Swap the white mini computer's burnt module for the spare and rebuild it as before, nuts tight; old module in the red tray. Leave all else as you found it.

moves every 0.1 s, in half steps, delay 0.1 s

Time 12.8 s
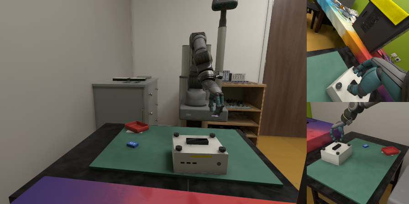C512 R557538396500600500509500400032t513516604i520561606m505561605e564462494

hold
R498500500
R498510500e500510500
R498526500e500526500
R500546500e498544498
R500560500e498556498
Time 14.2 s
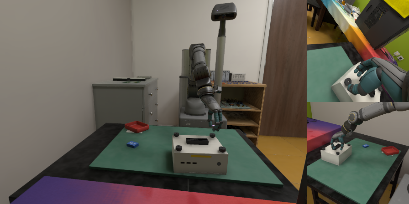C512 R556553396500600500509500400032t513517604i520562605m505561605e564477494

hold
hold
R500500500
hold
hold
R500500500
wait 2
R500508502500498500500
R498516502
R498530502
R498536500
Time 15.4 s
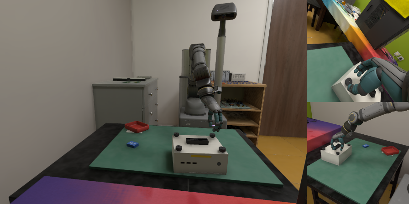C512 R557554396500600500510500400032t513517604i520562605m505561605e564477493

R500538500
R500532500
R500522500
hold
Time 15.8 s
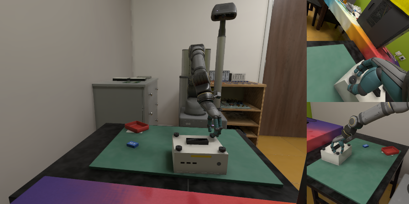C512 R557559396500600500510500400032t513517604i520562605m505561605e563478491

hold
hold
hold
Rt500506500i500494500m500494500
R498500500t500511500i500489500m500489500
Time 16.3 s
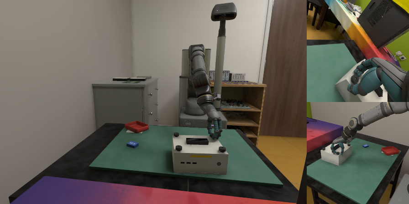C512 R557561396500600500510500400030t513518605i520561605m505560605e562478491

Rt500505499i500498499m500498499
Rt501515496i499493498m500493497
Rt502524491i498489496m499489495
R500500500i499488497
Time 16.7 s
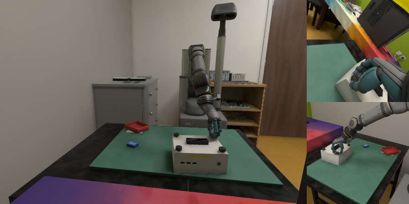C512 R556561397500600500510500400014t513527603i519554604m505553604e562478491

Rt502519493i499490497
R500500500500496500500t503520492i499489497
R500500500500476500500t503521491
R500500500500452500500
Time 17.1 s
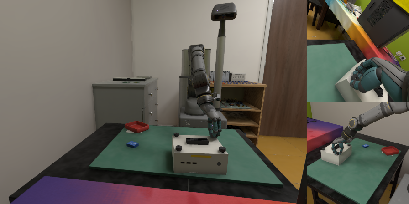C512 R557561397500600500512500401012t513528604i520553605m505552604e562478491

R498500500500428500500t502519493i498490497
R500500500500412500500
R500498498500408498500t502521491i498489496m500490496
R500498498500416498500t501520491i498490496m500491496
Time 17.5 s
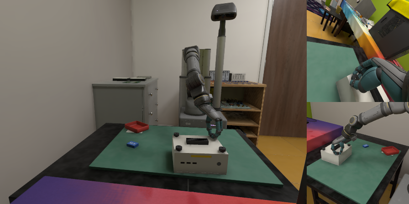C512 R556561397499600500550501414012t514528604i520553605m504552604e553482488

R500500498500440498500t502523489i498488495m500489495
Rt502526488i498487495m501488495
R500500500500486500500t502527487i498486495
hold
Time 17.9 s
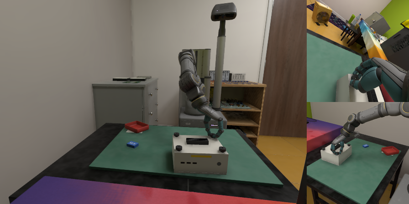C512 R556561396500600500571500429012t514528603i520552605m505552604e548486485

Rt502525489i497488496m499489495
Rt502527487i497487495m499488494
Rt502521491i498490496m499490496
R500498500t500508498i500496499m501497499
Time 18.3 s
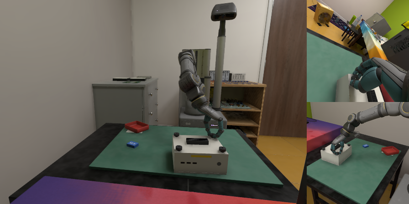C512 R556561397500600500571500430012t514528604i520552605m505552604e548487485

Rt500499500i501500500m501501500
Rt500499500i500501500m501501500
R500498500t500499500i500502500m501502500
Rt500499500i500502500m500502500
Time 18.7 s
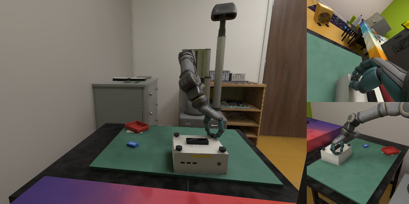C512 R556561396500600500571500430016t513525604i521554605m505554605e548486485

Rt500494500i500506500m500506500
Rt500491500i499507500m500508500
Rt500493500i499505500m500506500
Rm500502500
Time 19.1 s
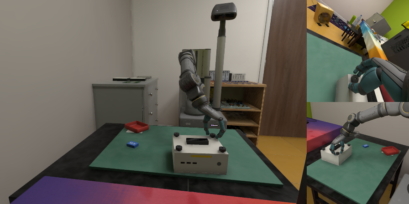C512 R557560396500600500571500430031t513518604i520561605m506562605e548486485

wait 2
R502500498
R504500496
R505500490
R501498476
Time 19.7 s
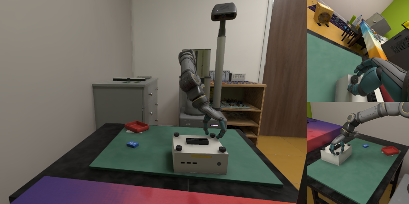C512 R557561396500600500571500430032t513517604i520561605m506562605e548487484

R498498462
R505498456
R519500457
R537500474t500502500
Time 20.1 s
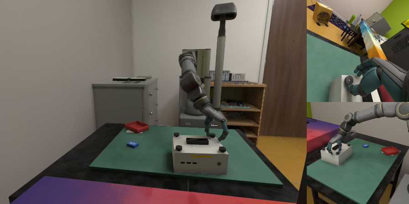C512 R558560390500600501571501430034t513515604i520561605m506562605e548490480

R548500493
R543500519
R530500538t503502500
R507498548t504500501
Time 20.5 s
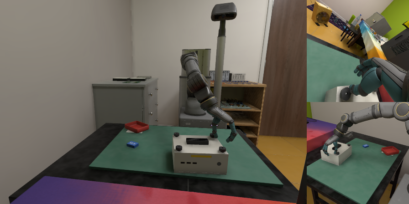C512 R564560390500600500571500430029t511520604i520561605m506562605e551489480

R481498545
R462498528500500500500t502497501
R452500507t501496501
R459500482t500497500
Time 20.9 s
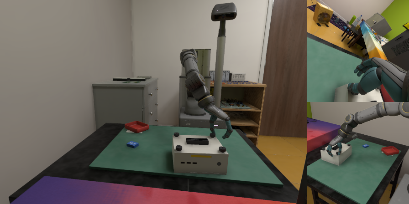C512 R561560396500600500571500430031t515518605i520561605m506562605e550486485

R470500464t498498500
R495500454
R517500457t498501500
R536498472
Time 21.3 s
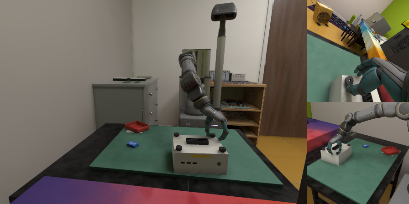C512 R558560390500600500571501430035t513514605i520561605m506562605e548490480

R546498493t499503499
R541498518t501504499
R530500538
R507500548t504501500
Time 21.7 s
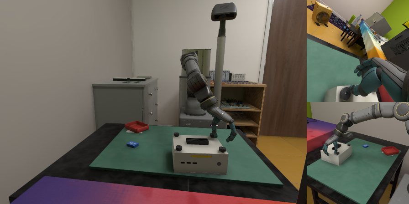C512 R564560390500600500572500430029t510520604i520561605m506562605e551489480

R483500545t504499501
R462500528t503497501
R452500507t501496501
R457500483
